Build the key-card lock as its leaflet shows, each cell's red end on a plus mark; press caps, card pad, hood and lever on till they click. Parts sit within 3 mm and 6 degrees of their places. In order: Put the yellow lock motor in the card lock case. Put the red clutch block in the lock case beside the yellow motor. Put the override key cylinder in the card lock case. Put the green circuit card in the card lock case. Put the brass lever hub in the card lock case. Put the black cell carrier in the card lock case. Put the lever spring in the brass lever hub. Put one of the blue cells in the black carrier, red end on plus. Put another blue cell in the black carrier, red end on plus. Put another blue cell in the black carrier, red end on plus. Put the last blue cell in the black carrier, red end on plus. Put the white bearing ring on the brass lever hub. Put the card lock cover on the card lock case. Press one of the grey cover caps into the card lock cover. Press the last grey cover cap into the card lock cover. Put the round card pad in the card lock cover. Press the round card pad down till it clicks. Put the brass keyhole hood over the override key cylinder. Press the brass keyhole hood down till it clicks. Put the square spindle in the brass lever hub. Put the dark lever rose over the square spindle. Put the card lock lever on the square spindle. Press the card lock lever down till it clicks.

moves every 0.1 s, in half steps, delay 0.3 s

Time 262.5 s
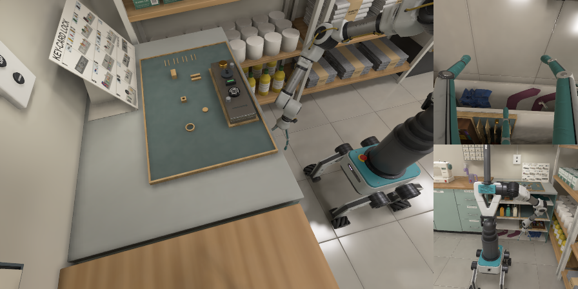C557 R574802447477597494480489403175t500403700i583548699m416549699e620655488

hold
R501496499
hold
R501494499e499504504
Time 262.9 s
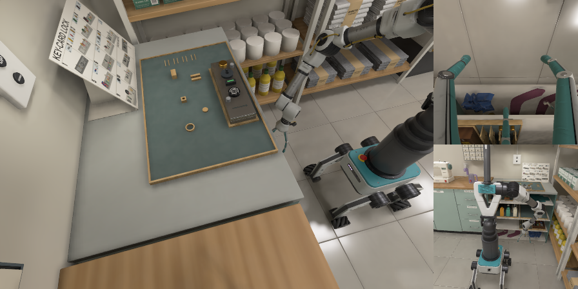C557 R574807447476597493475487404175t500403700i583548699m416549699e623660486

Re499506510
R501494499e497508517
Re496510518
Re495510523
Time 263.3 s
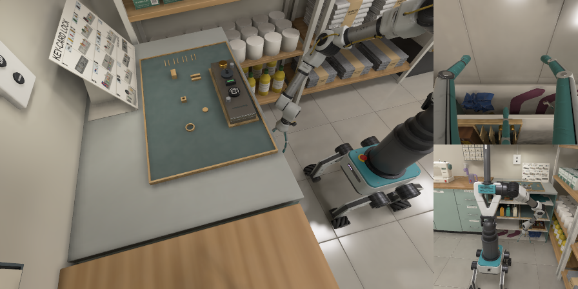C557 R574807447475597494475487404175t500403700i583548699m416549699e623660486

Re493512524
Re493514527
R499494499e493514527
Re493516530
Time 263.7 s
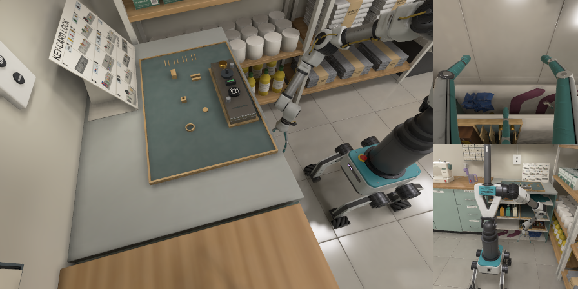C557 R574807447476597494475487404175t500403700i583548699m416549699e622661490

Re493516530
Re492518528
Re492516528
Re492516526
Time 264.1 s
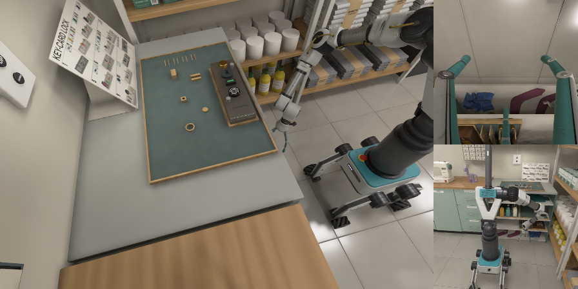C557 R573806447475597494475487404175t500403700i583548699m416549699e621663495

Re493516524
Re492516523
Re490516521
R501498499e492516520
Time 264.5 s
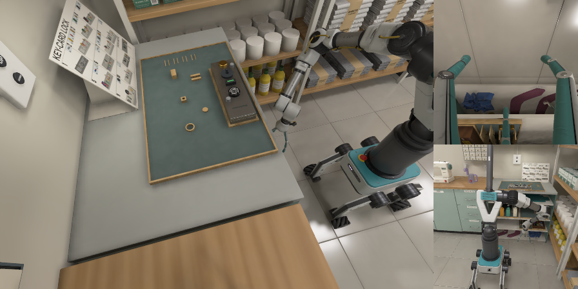C557 R573806447476597494475487404175t500403700i583548699m416549699e620666501

Re495518520
R503498500e497520520
Re499520518
Re500518514
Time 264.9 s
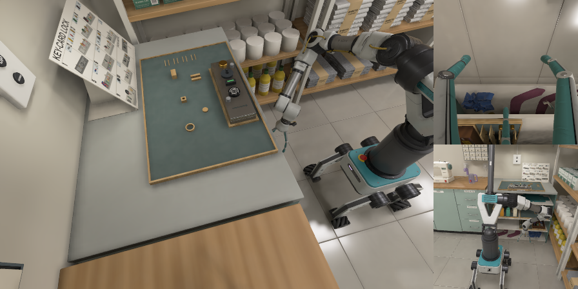C557 R574807447476597494475487404175t500403700i583548699m416549699e619669505

Re500516511
R501498499e500514508
Re500512506
R503500500e501510504
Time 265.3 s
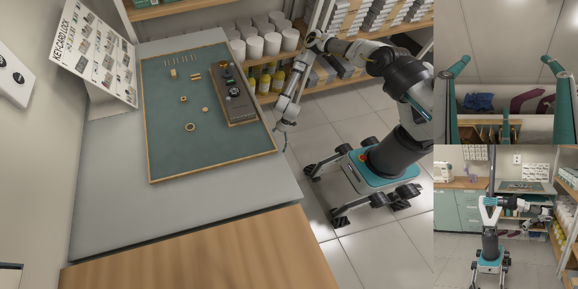C557 R574807447476597494475488404175t500403700i583548699m416549699e619672508

hold
hold
hold
hold
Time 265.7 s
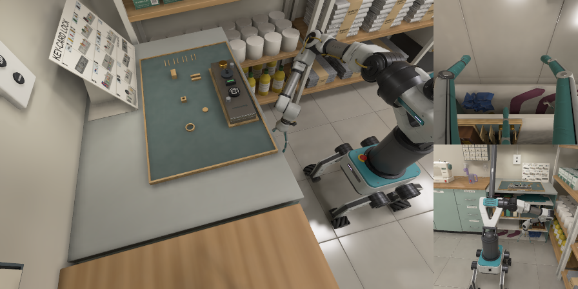C557 R574807447475597494475487404175t500403700i583548699m416549699e619673510

hold
R504504496t500504500i496498500m504497500
R506508491t500510500i491495500m509495500
Rt500512500i490494500m511494500
R503502497t500511500i490494500m510494500
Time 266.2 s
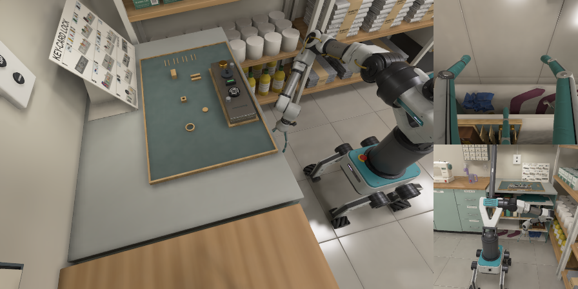C557 R574807447475597494475487404175t500403700i583548699m416549699e619673510

Rt500511500i490494500m510494500
Rt500511500i490494500m510494500
Rt500511500i490494500m511494500
Rt500511500i490494500m511494500
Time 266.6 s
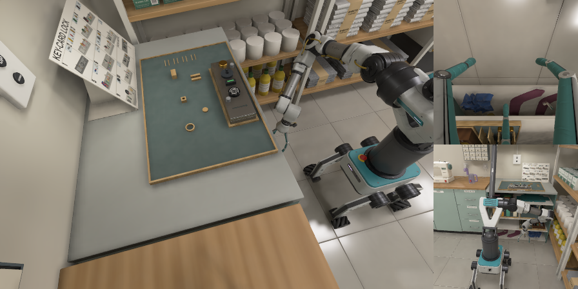C557 R574808446475597494475487404152t500417700i571541700m429541699e619675510

R501498499t500511500i490494500m511494500
R503502497500498500500t500511500i490494500m511494500
R506508494497494500500t500511500i490494500m511494500
R508514489497488500500t500511500i490494500m510494500
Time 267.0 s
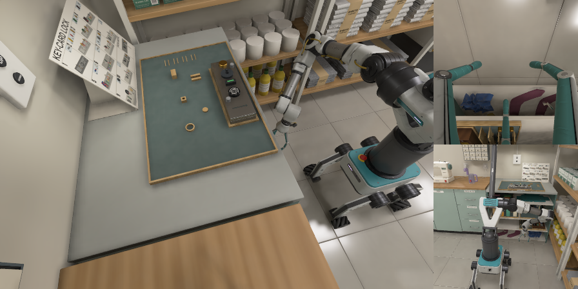C557 R574808446475597494475487404122t500432700i558534699m443533699e619675510

R511520483496482501500t500512500i490494500m510493500
R514528477493476501500t500512500i490494500m510494500e507526496
R515536476492470503500t500512500i490494500m510494500e508530494
R518540473490466504500t500505500i496498500m504498500e508534491
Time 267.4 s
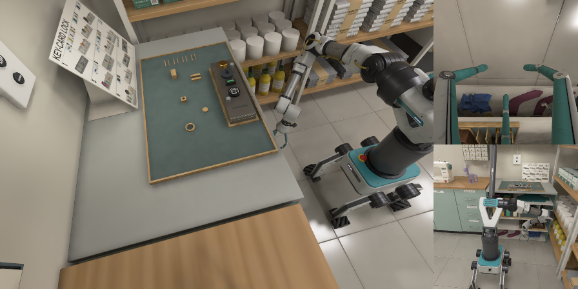C557 R575810445476597492478486403091t500447700i545526699m457526699e619676509

R518542470490462507500t500505500i496498500m503498500e507536487
R524548467489458511500t500504499i495497499m505497499e508538486
R524550467489454514500t500511497i487492497m513492497e510540484
R524552467489452520500t500502500i498499500m501499500e511544483
